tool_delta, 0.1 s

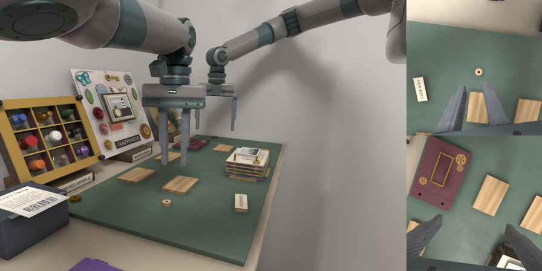R 50 179 956, 0 100 0, 100 0 -10, 124. L -60 178 539, 0 100 0, -100 0 10, 32. Base. Camera 295, 1 22 98, 100 -3 0

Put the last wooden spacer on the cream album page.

R503497497 L500500498 B500500500
